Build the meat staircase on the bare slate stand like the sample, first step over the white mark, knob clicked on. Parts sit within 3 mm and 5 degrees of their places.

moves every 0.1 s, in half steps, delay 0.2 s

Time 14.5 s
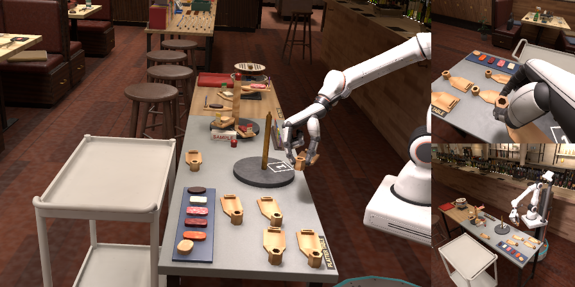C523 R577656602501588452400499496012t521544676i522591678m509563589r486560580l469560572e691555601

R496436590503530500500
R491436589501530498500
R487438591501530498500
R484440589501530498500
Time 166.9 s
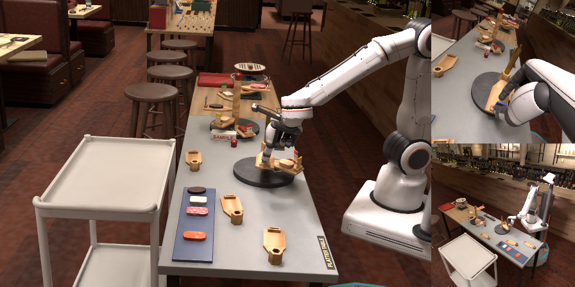C523 R551661617477596516521489597005t521547677i522586678m509562605r486558592l470554583e652555592

hold
hold
hold
R502480501
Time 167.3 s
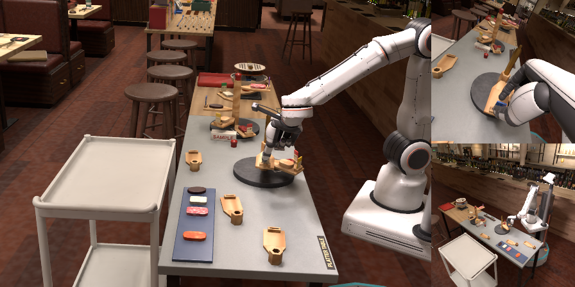C523 R551661618477596516521489597005t521547677i522586678m509562605r486557594l470555585e653555592

R497466500t500497500i499503500
R482474497498498499500t500491500i499509500
R462494495497494498500t500486500i499514500
R434514490496490495500
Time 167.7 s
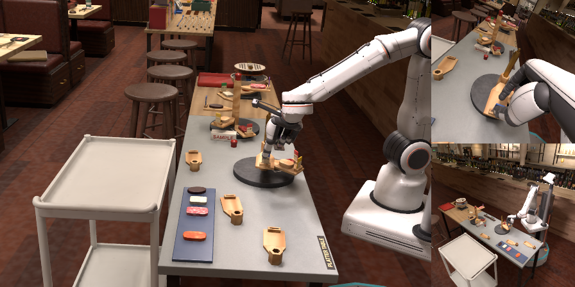C523 R551657618477596516521489597005t521547677i522586678m509562605r486557594l470555585e654554592

R414528486494486491500
R405536482494484488500
R405540482492482490500
R406544481492480490500
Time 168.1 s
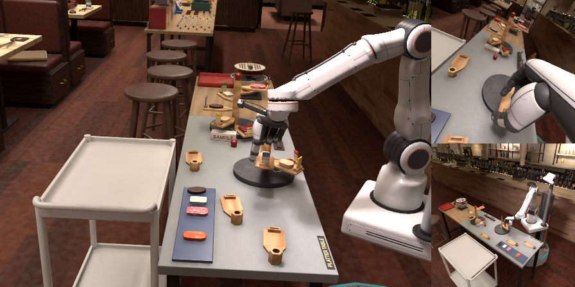C523 R535661614482598510512492599026t521533677i522600678m509562605r486557594l470555585e637557589

R406544481494480488500
R404544480495478489500
R406544481494480491500
R412542483494482491500
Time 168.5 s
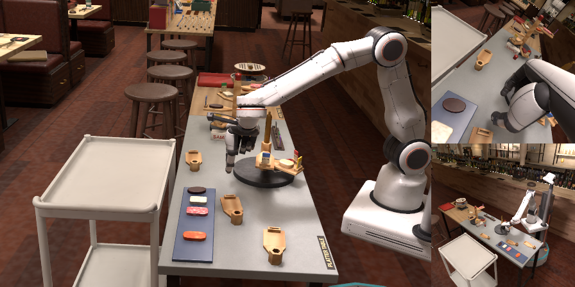C523 R517669610490599505499495600026t521533677i522600678m509562605r486557594l470555585e621563587

R418540484496484492500
R442530489498490496500
R467520491499494502500
R486510495
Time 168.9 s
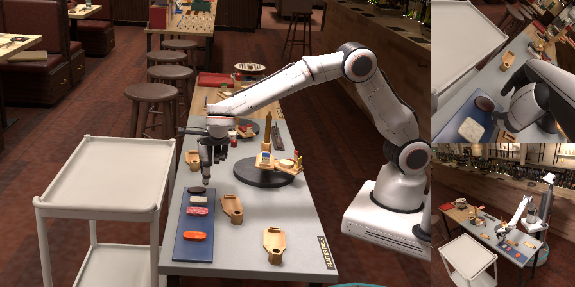C523 R498679606500600500485499599026t521533677i522600678m509562605r486557594l470555585e602575586

R498502499499498502500
hold
hold
hold
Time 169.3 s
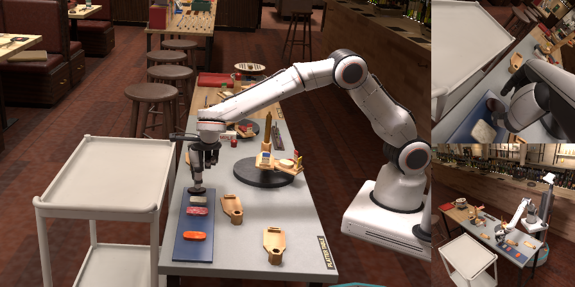C523 R493683605500600500483500598026t521533677i522600678m509562605r486557594l470555585e598578585

hold
hold
hold
hold
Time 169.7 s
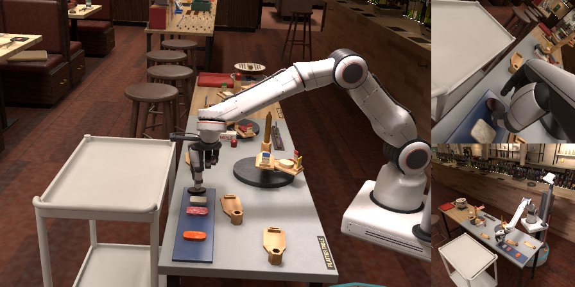C523 R493683605500600500483500598026t521533677i522600678m509562605r486557594l470555585e598578585

hold
hold
hold
hold
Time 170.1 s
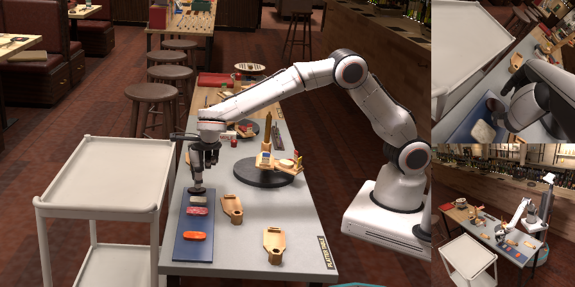C523 R493683605500600500483500598026t521533677i522600678m509562605r486557594l470555585e598578585

R502518501500502500500
R502536501
R502534501
R503518502
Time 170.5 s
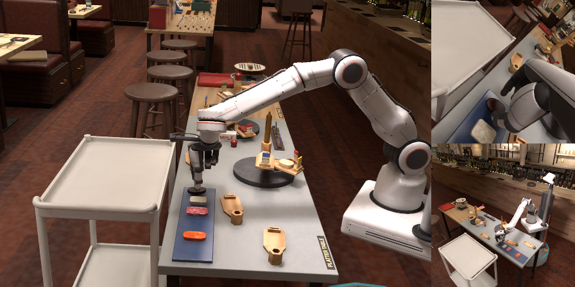C523 R493684605500600500483500599026t521533677i522600678m509562605r486557594l470555585e598579585

hold
R502500501
hold
hold
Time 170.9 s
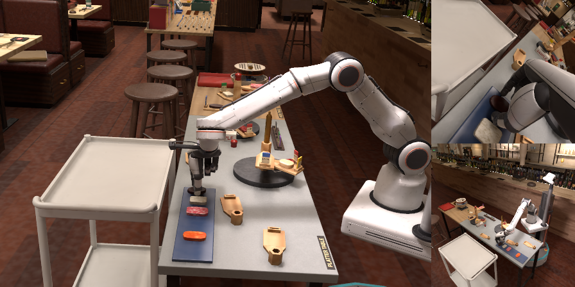C523 R493689605500600500483500599026t521533677i522600678m509562605r486557594l470555585e596581585

hold
hold
hold
hold
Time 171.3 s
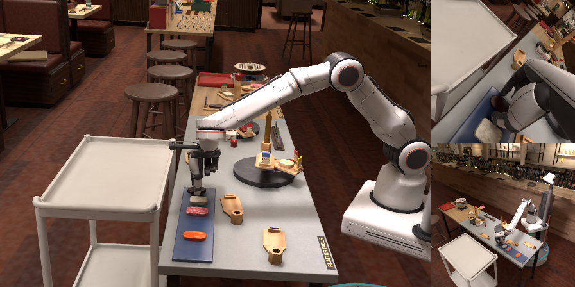C523 R493689605500600500483500599026t521533677i522600678m509562605r486557594l470555585e596581585

hold
R503498500t500506500i500496500
hold
Rt500505500i500496500
R502498501t500504500i500495500
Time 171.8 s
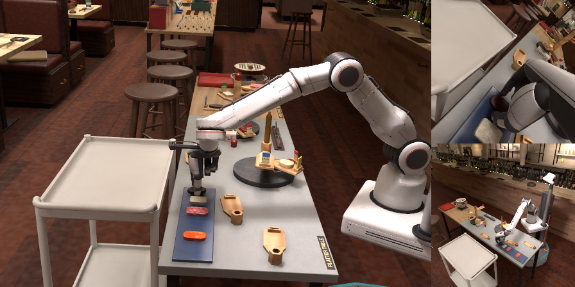C523 R493689605500600500483500599025t521534677i522599678m509562605r486557594l470555585e596581585

Rt500504500
Rt500501500i500499500
Rt500504499i500496499m500500499r500501498l501500498
Rt500505498i500494498m500500495r500500496l501501496
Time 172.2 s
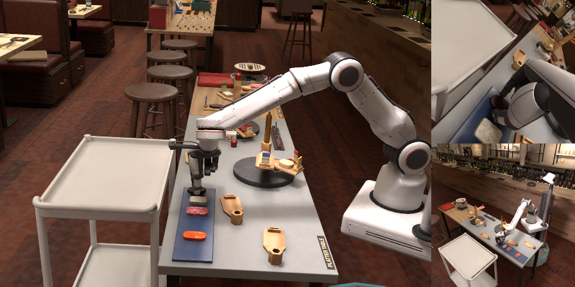C523 R493689605500600500483500599018t522539677i522596678m509562605r486557594l470555585e596581585

Rt500507498i500492498r500500496
Ri501493499m500500495r500500496l501501496
Rm500500496r500500496l501501497
Rm500500496r500501496l500501497
R503496500m500500496r500501496l500501497
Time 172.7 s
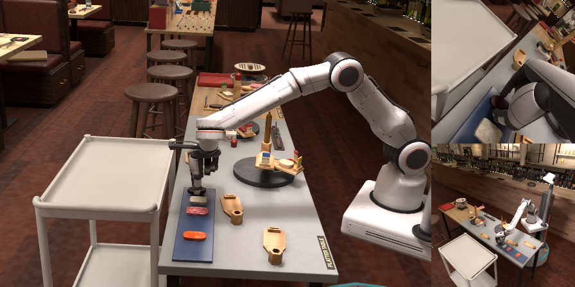C523 R493689605500600500483500599017t521540676i522595678m509562599r486557589l470556580e596581585

R507486500499502502500m500500496r500501496l500501497
R513472502499506502500
R531464507500516500500m500501497r500501497l500501498
R551462511500526500500
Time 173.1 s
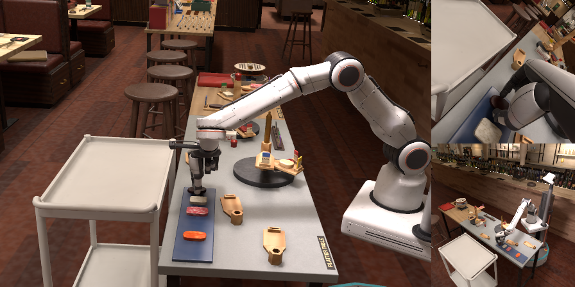C523 R493688605500600500484500599017t521540676i522595678m509562594r486558584l470558576e597580585

R556462517500534500500r499502498
R556462522500536497500
R552466527500536497500
R548466529500536497500
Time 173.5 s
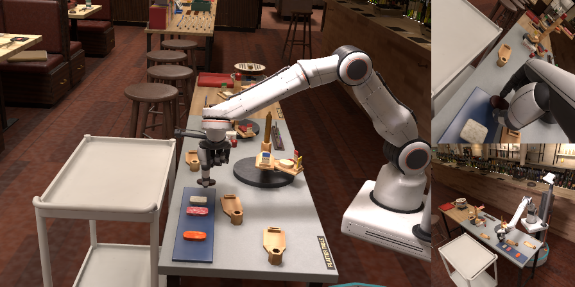C523 R502680607499600499502501600017t521540676i522595678m509563592r486559582l469559574e602575586

R545468529500536497500
R543470530501536498500
R541472531501538498500
R539472532500538497500
